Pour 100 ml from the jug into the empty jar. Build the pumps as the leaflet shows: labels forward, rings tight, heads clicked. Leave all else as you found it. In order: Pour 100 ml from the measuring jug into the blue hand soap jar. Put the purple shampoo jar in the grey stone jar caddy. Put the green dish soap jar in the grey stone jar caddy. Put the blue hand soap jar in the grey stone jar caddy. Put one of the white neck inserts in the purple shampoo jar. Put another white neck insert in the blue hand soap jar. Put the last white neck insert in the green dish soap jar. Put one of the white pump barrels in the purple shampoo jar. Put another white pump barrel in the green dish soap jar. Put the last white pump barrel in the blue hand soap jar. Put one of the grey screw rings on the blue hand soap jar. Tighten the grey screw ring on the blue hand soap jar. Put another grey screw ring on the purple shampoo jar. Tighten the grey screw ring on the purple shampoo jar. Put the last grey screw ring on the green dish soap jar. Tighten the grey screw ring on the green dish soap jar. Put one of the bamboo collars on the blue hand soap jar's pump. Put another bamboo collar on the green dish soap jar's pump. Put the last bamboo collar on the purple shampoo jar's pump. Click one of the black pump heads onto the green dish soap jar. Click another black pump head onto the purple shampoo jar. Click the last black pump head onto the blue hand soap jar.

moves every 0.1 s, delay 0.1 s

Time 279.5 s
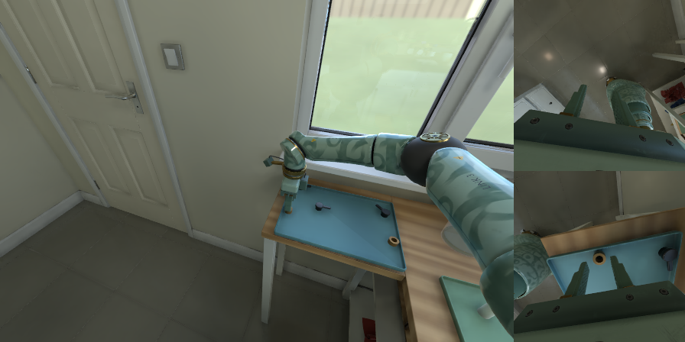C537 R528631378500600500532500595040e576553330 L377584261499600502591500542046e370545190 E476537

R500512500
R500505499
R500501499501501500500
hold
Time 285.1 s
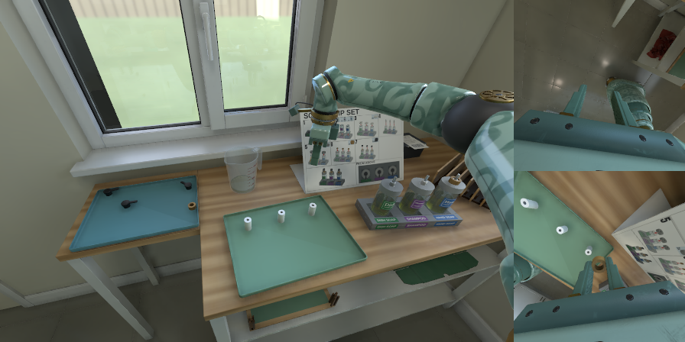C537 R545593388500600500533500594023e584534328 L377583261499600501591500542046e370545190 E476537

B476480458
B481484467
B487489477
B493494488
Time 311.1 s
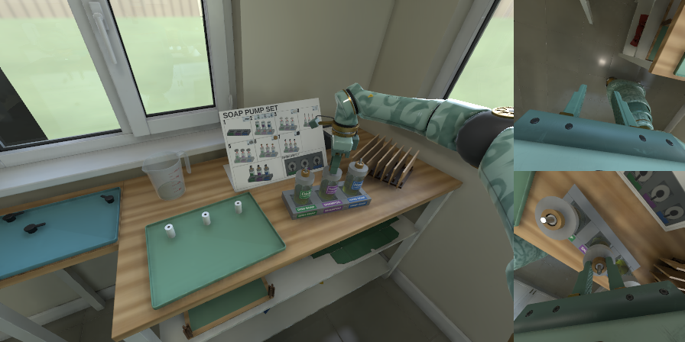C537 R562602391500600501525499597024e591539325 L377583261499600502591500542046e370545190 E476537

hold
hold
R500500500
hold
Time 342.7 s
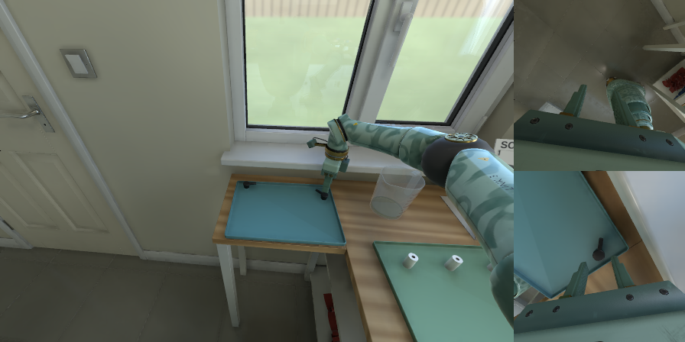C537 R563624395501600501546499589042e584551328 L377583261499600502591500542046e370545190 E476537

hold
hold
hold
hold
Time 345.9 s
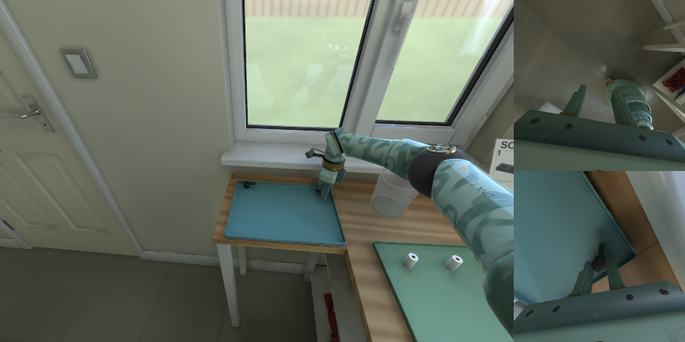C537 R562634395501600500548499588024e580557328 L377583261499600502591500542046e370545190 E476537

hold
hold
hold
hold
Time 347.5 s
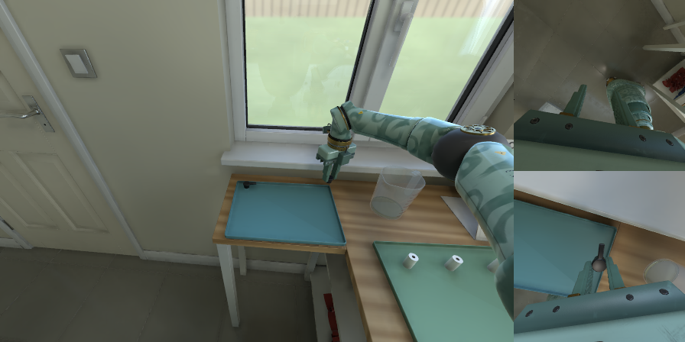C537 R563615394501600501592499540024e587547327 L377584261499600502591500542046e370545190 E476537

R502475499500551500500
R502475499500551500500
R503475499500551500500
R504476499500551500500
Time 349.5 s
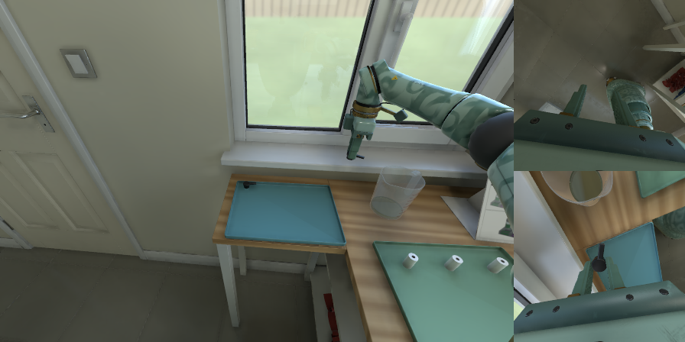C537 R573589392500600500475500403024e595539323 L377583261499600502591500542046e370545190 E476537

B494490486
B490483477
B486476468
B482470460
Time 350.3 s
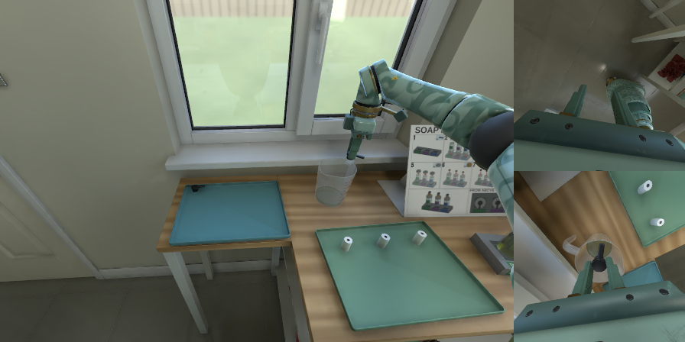C537 R574589392500600500475500403024e600539321 L377584261500600502591500542046e373545192 E476537

B474457442
B474458444
B475460446
B478464451
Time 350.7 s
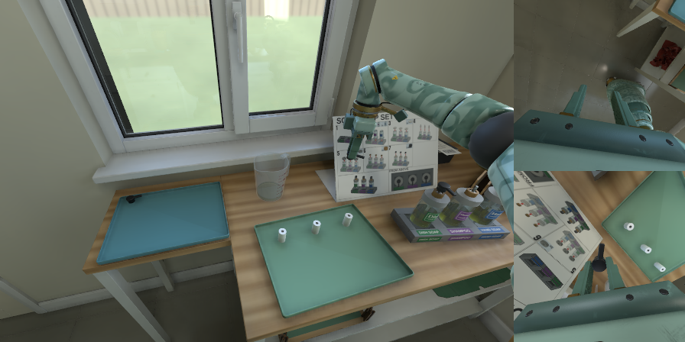C537 R574589392500600500475500403024e595539323 L377584260499600501591500542046e370545189 E476537

B481469458
B484474465
B488480473
B493487482
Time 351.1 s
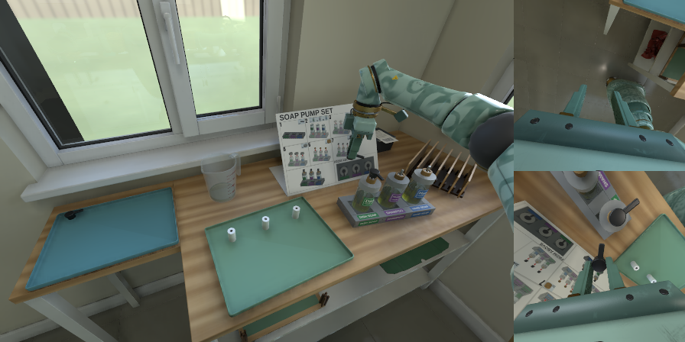C537 R573589392500600500475500403024e595539323 L377583260499600501591500542046e370545190 E476537

B497494492
hold
hold
hold
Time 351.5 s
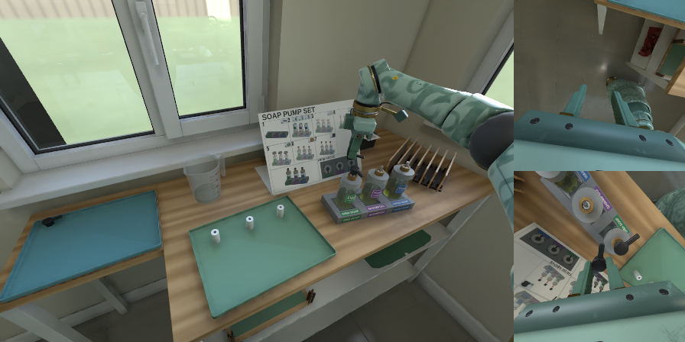C537 R573589392500600500475500403024e595539323 L377583260499600501591500542046e370545190 E476537

hold
hold
hold
hold
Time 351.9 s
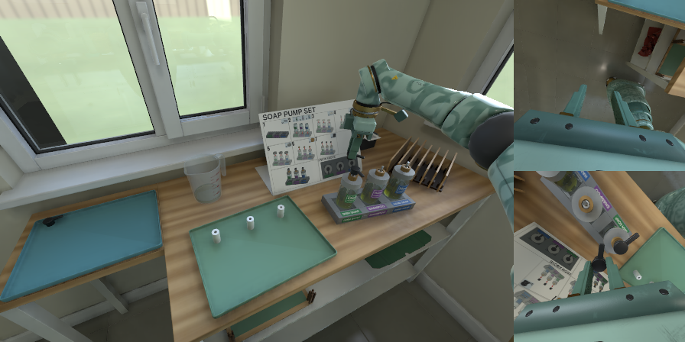C537 R573589392500600500475500403024e595539323 L377583261499600502591500542046e370545190 E476537

hold
hold
hold
hold
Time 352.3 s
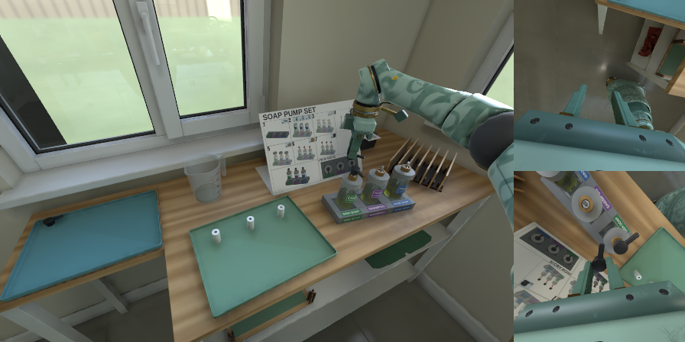C537 R574589392500600500475500403024e595539323 L377583261499600502591500542046e370545190 E476537

hold
hold
hold
hold
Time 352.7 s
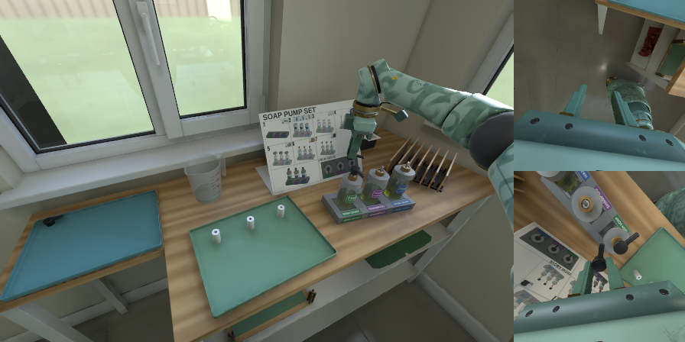C537 R574589392500600500475500403024e595539323 L377583261499600502591500542046e370545190 E476537

R504499499500503500500
R509499497500508500500
R516500495500515500500
R524500493500521500500
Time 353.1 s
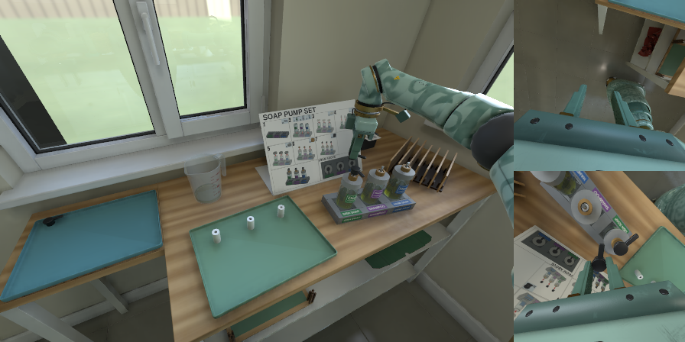C537 R575589392500600500472500404024e596539323 L377584261499600502591500542046e370545190 E476537

R532500492500528500500
R537500490500532500500
R535501490500530500500
R528500492500525500500
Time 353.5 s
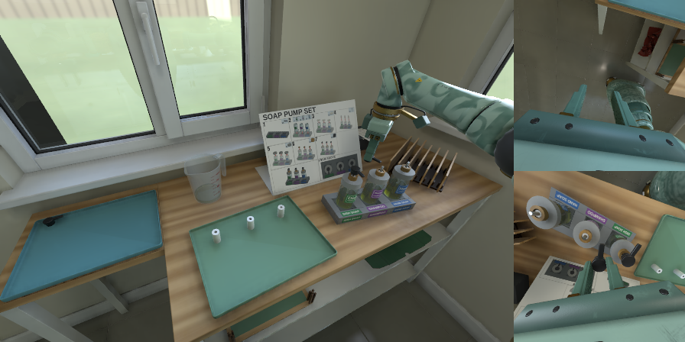C537 R588589388500600501436500423024e603540318 L377583261499600502591500542046e370545190 E476537

R519500495500517500500
R512500497500511500500
R506499498
hold
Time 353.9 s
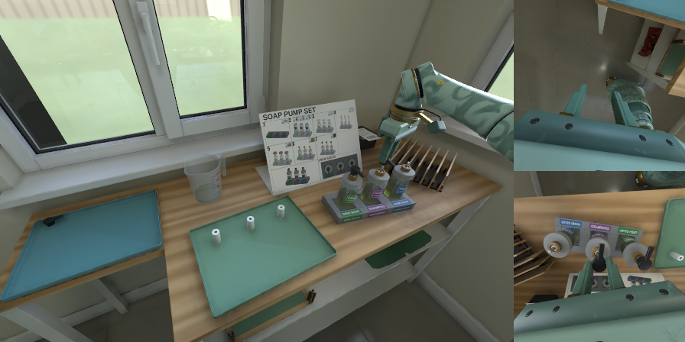C537 R597590386500600501418500443024e608541315 L377583261499600502591500542046e370545190 E476537

R500499500500500499500
R499500500
R499500500500500500500
hold
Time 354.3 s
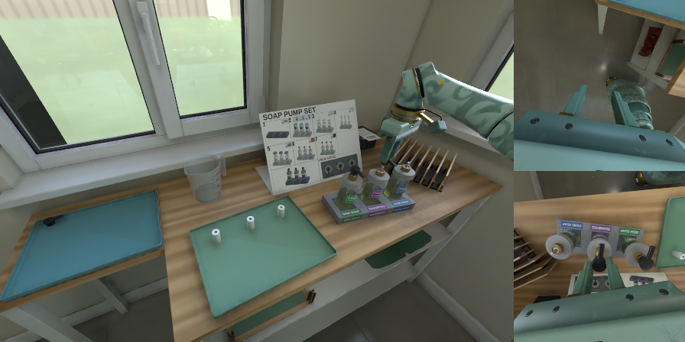C537 R597589386501600501416501445024e608541315 L377583261499600502591500542046e370545190 E476537

hold
hold
hold
hold
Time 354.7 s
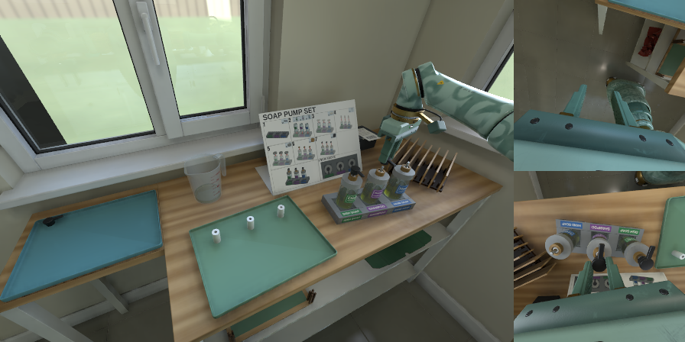C537 R597590386500600501416501445024e608541315 L377583261499600502591500542046e370545190 E476537

hold
hold
hold
hold
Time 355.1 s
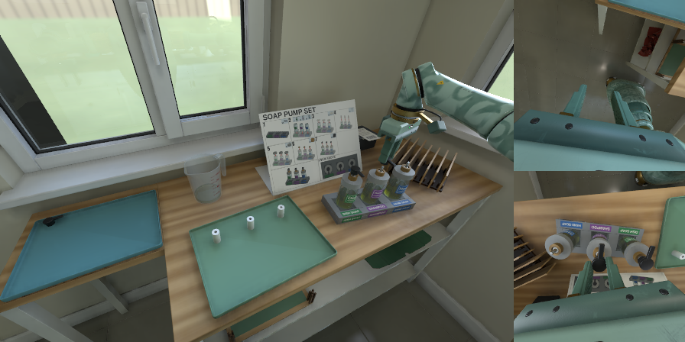C537 R597590386500600501416501445024e608541315 L377583261499600502591500542046e370545190 E476537

hold
hold
hold
R501501499
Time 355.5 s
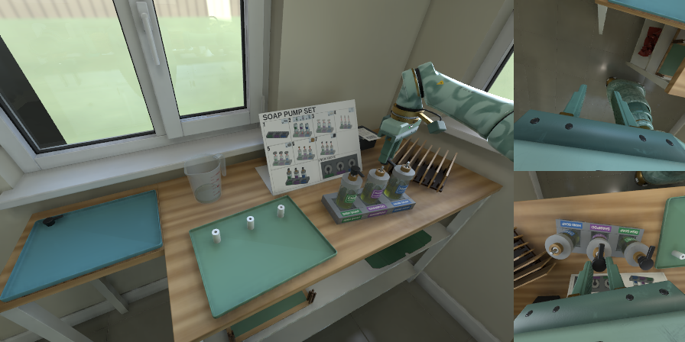C537 R597590386500600501416501445024e608541315 L377583261499600502591500542046e370545190 E476537

R501503499500499500500
R501505499
R500505500
R500505500
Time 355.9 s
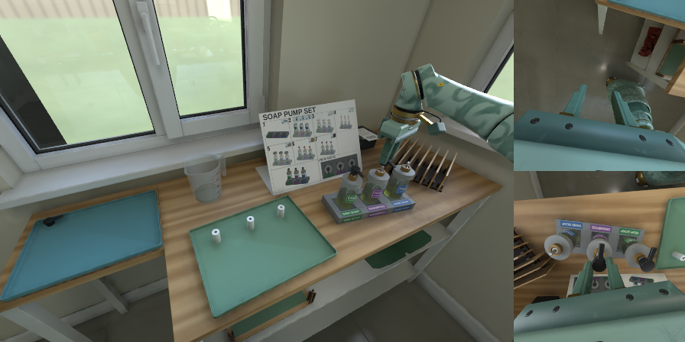C537 R598591386500600501417501445024e608541315 L377583261499600502591500542046e370545190 E476537

R500504500
R501504499
R500504499
hold
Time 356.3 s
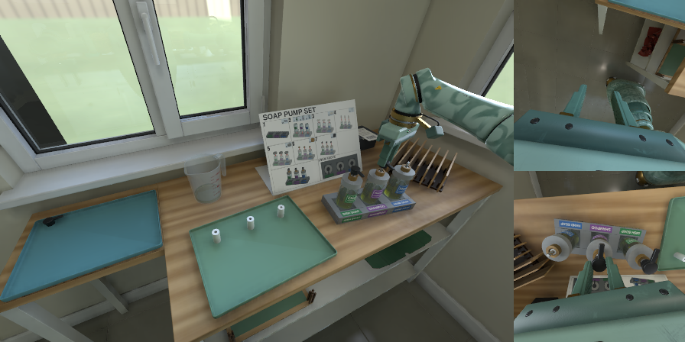C537 R598593386500600501417501445024e608542315 L377583261499600502591500542046e370545190 E476537

R500502499
hold
hold
hold
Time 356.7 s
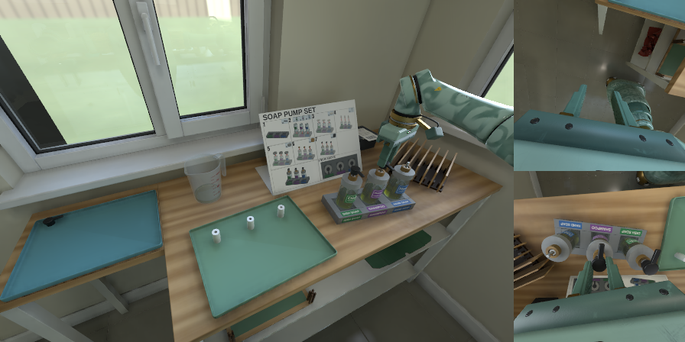C537 R598593386501600501417501445024e608542315 L377584261499600502591500542046e370545190 E476537

hold
R500505499
R500507499
R500509499
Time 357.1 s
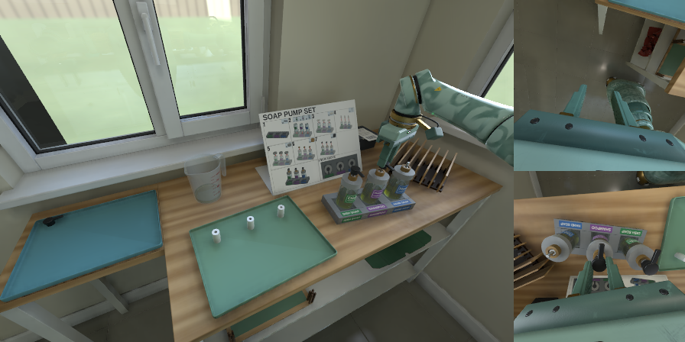C537 R598593386501600501417501445024e608543315 L377584261499600502591500542046e370545190 E476537

R500512499
R500514499
R500516499
hold
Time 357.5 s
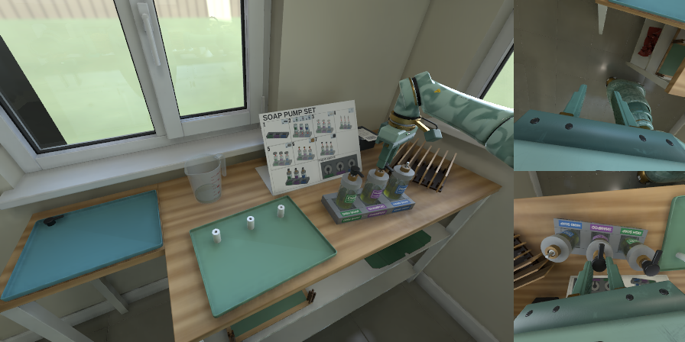C537 R598594387501600502417502445024e608543315 L377584261499600502591500542046e371545190 E476537

hold
R500509499
R500505499
R500502499
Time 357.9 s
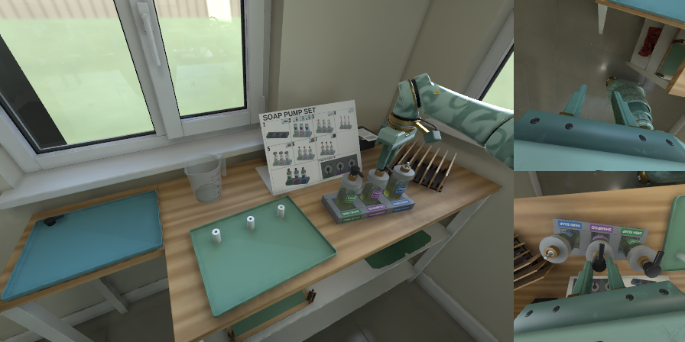C537 R598595387501600502417502445024e608543315 L377584261499600502591500542046e370545190 E476537

R500499499
hold
hold
hold
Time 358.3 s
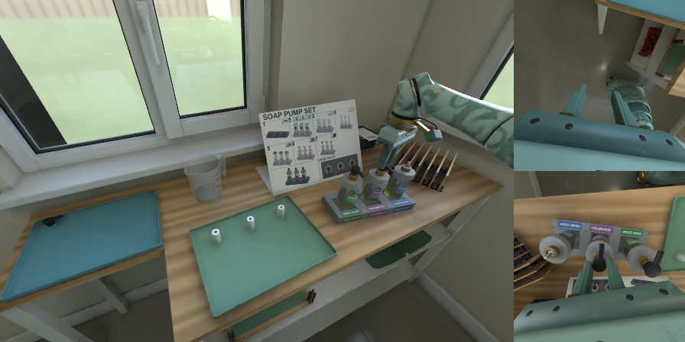C537 R598595386501600501417501445024e608543314 L377583260499600502591500542046e370545190 E476537

hold
hold
R500499500500499500518
hold
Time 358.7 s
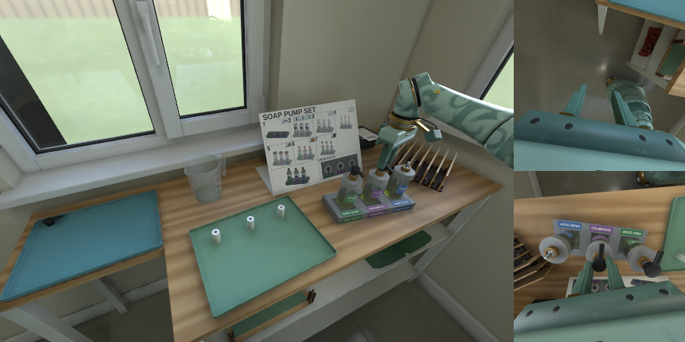C537 R598595386501600501417501445024e608543314 L377583261499600502591500542046e370545190 E476537

R500499499
hold
hold
hold
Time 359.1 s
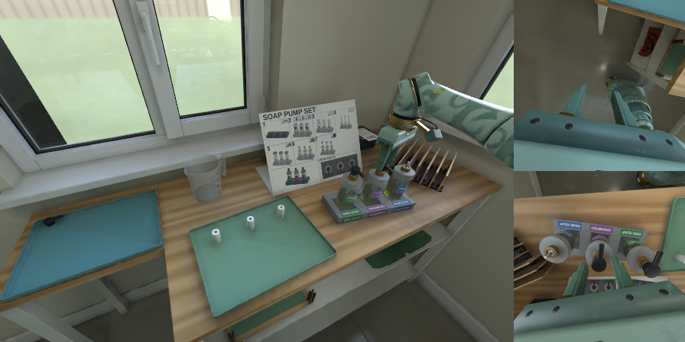C537 R597595386501600501417501444042e608543314 L377583261499600502591500542046e370545190 E476537

hold
hold
hold
hold
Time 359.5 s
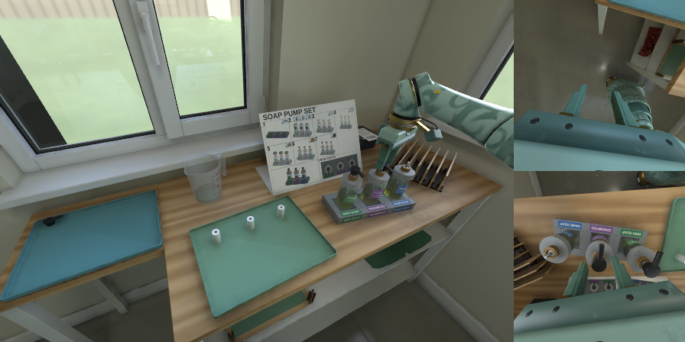C537 R598595386501600501417501444042e608543314 L377583261499600502591500542046e370545190 E476537

R500496500500499500518
R500493500500496500500
R500490501500490500500
R499488503500484500500
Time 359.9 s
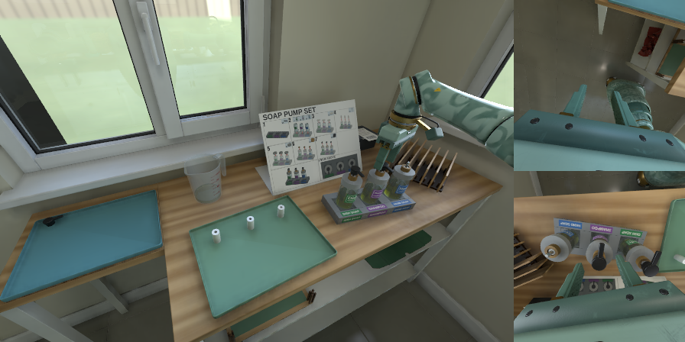C537 R597593386500600501419501442060e608542314 L377583261499600502591500542046e370545190 E476537

R497488507500478500500
R495488510500475500500
R495490510500477500500
R496492509500481500500
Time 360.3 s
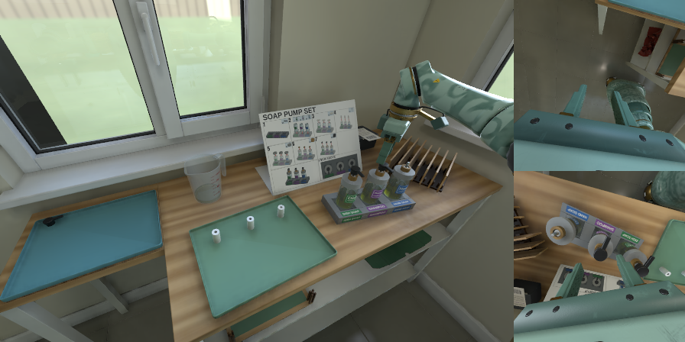C537 R597589388500600501436501423060e605540317 L377583261499600502591500542046e370545190 E476537

R498494507500486500500
R499497504500492500500
R499499502500496500500
R500499500
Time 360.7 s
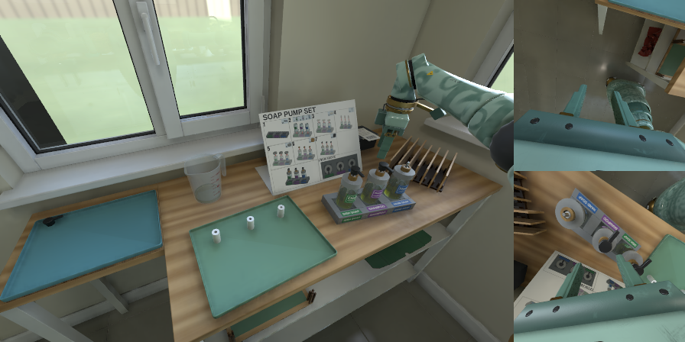C537 R595586392500600500458500409060e600538320 L377583261499600502591500542046e370545190 E476537

hold
hold
hold
hold
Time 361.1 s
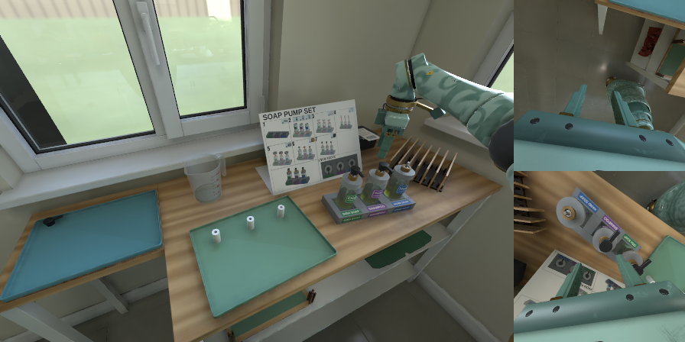C537 R595586392500600500459500409060e600538320 L377583261499600502591500542046e370545190 E476537

hold
B501501503
B502504512
B504509526
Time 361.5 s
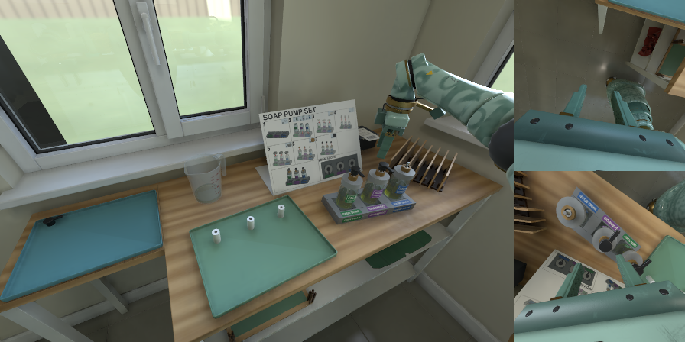C537 R595586392500600500459500409060e600538320 L377583261499600502591500542046e370545190 E476537

B507515540
B510520553
B511523563
B511525570
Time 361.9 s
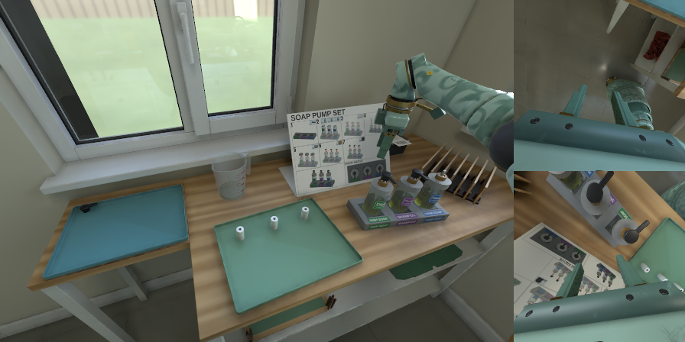C537 R595586392500600500459500409060e600538320 L377583261499600502591500542046e370545190 E476537

B512527573
B512527574
B512526571
B511524564
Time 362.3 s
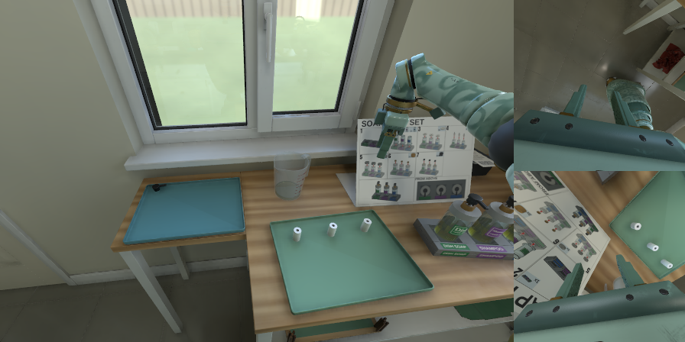C537 R595586392500600500459500409060e600538320 L377583261499600502591500542046e370545190 E476537

B509521556
B507517545
B506511532
B504506517
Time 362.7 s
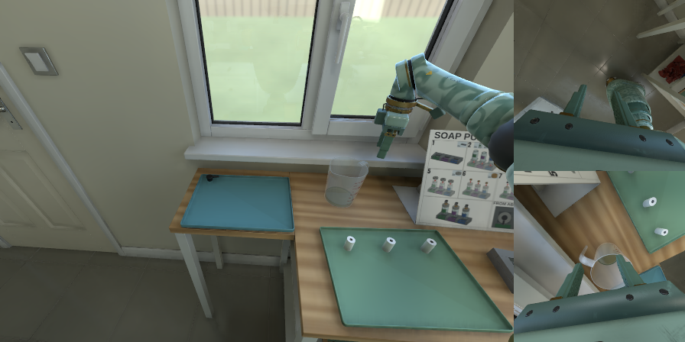C537 R595586392500600500459500409060e598538321 L377584261500600502591500542046e370545188 E476537

B502502509
B504503513
B509506526
B514510540
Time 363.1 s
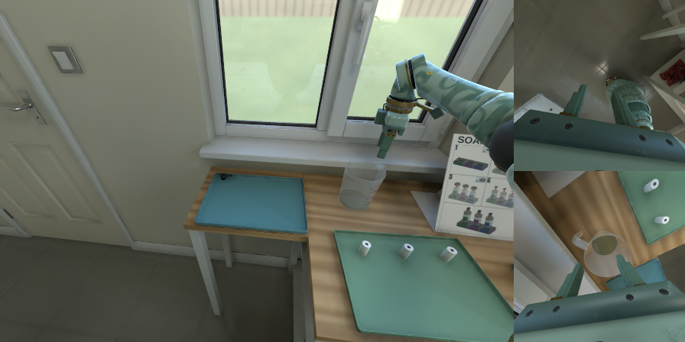C537 R595586392500600500459500409060e599538320 L377583261499600502591500542046e369545190 E476537

R496499501500500499500 B518513552
B522515562
R500499499 B523516568
B524517571
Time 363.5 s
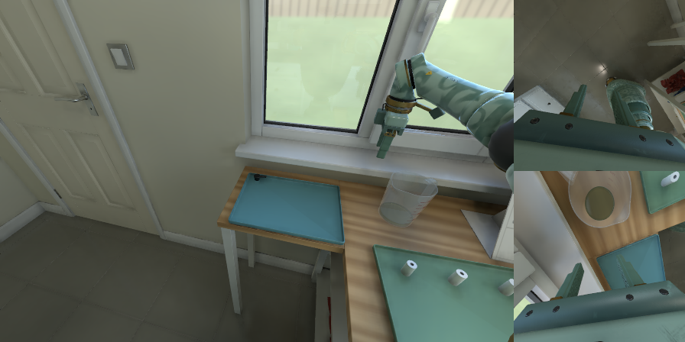C537 R595586392500600500459500409060e600538320 L377583261499600502591500542046e370545190 E476537

B524517571
B524517570
B521515563
B519513554
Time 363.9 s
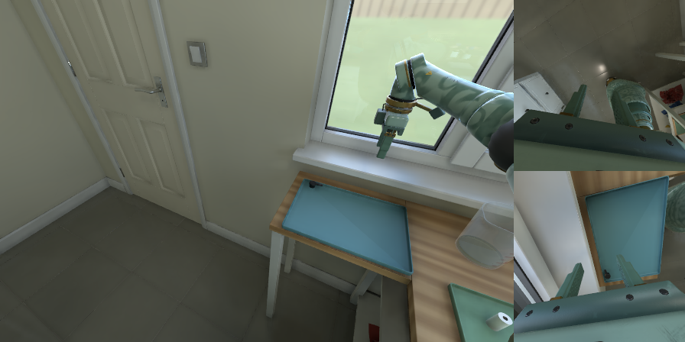C537 R595586392500600500459500409060e596538323 L377583261499600502591500542046e370545187 E476537

B515510543
B510507530
B505504516
hold
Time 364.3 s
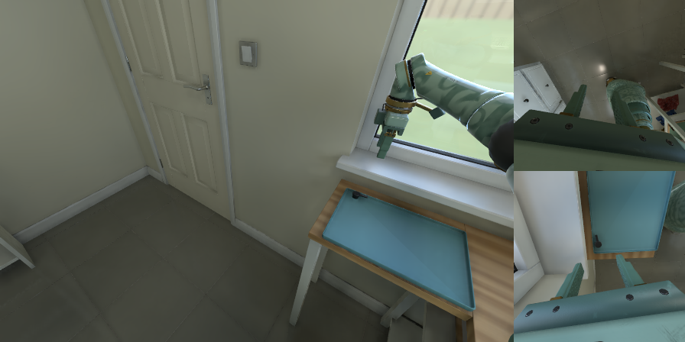C537 R595586392501600500459500409060e600538320 L377584260500600502591500542046e371545189 E476537

hold
hold
hold
hold
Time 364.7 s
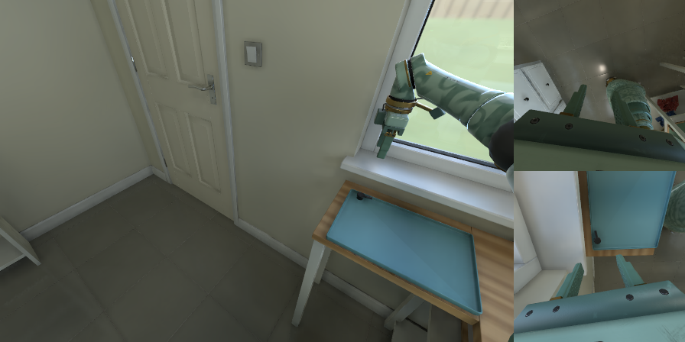C537 R595586392500600500459500409060e600538320 L377583261499600502591500542046e370545190 E476537

hold
hold
hold
hold
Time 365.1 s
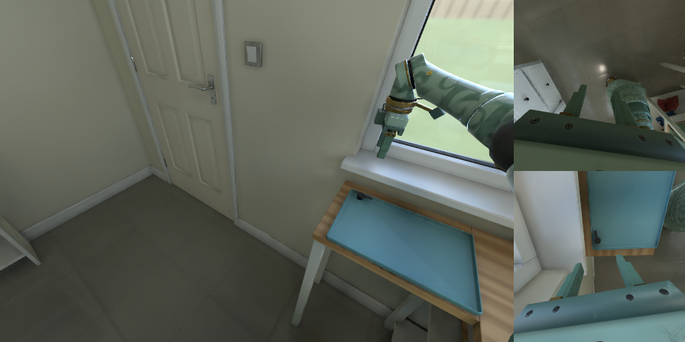C537 R595586392500600500459500409060e600538320 L377583261499600502591500542046e370545190 E476537

hold
hold
hold
hold
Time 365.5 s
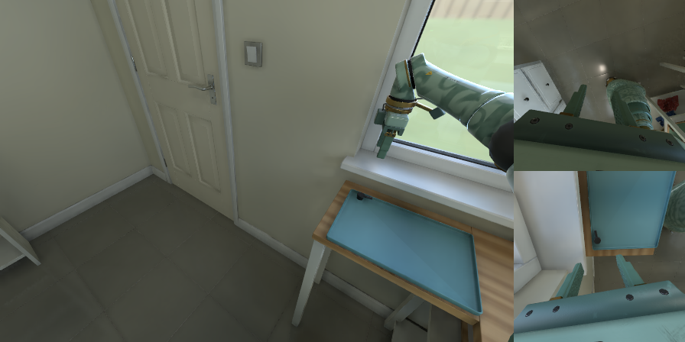C537 R595586392500600500459500409060e600538320 L377583261499600502591500542046e370545190 E476537

hold
hold
hold
R501502500500497500500
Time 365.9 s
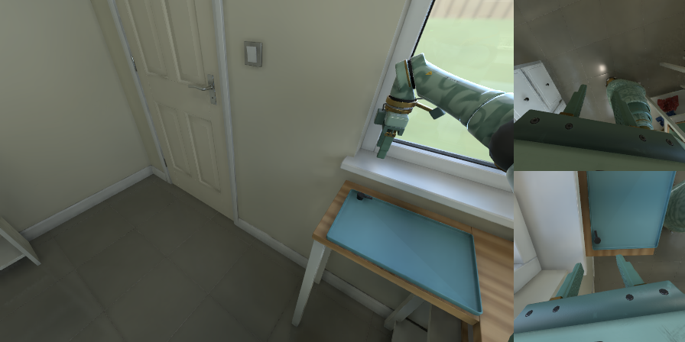C537 R595586392500600500459500409060e600538320 L377583261499600502591500542046e370545190 E476537

R502505500500492500500
R503510499500485500500
R504515499500478500500
R505522499500469500500
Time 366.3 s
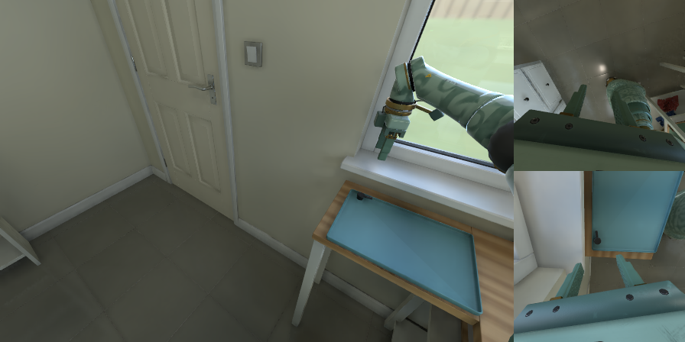C537 R596588392500600500470500404060e600539320 L377584261499600502591500542046e370545190 E476537

R505527500500462500500
R504532500500456500500
R502534500500453500500
R502534500500453500500
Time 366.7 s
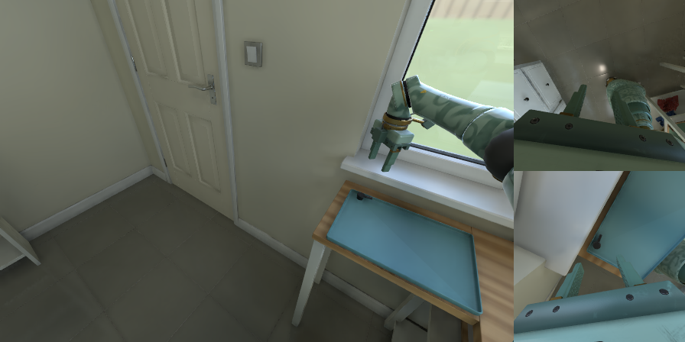C537 R597600392501600500524500403060e601543320 L377583261499600502591500542046e370545190 E476537

R501531499500457501500
R500526499501463501500
R500521500501471500500
R501519500500481500500
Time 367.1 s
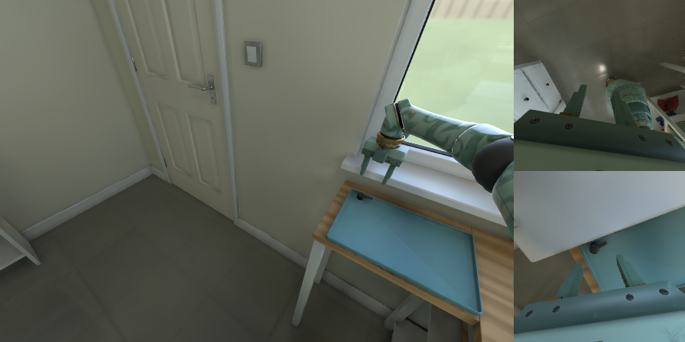C537 R598613392500600500577500436060e600549320 L377583261499600502591500542046e370545190 E476537

R500520500500490500500
R500518499
R500514499500499500500
R500507500
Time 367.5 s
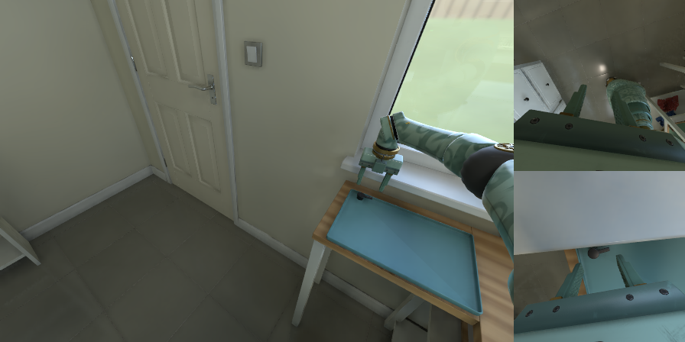C537 R598621392500600500588500452060e598552321 L377584261499600502591500542046e370545190 E476537

R500502500
hold
hold
hold
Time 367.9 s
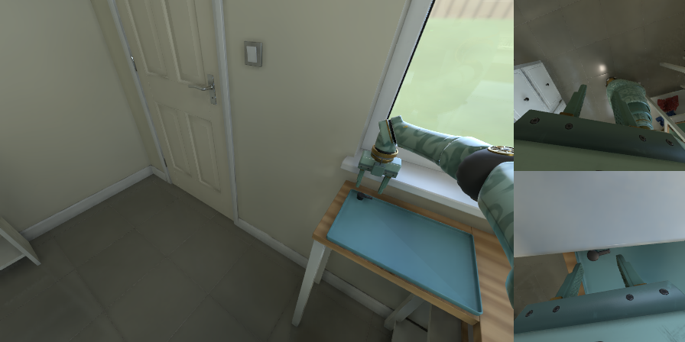C537 R598624392500600500588500452060e597553322 L377583261499600502591500542046e370545190 E476537

hold
hold
hold
hold
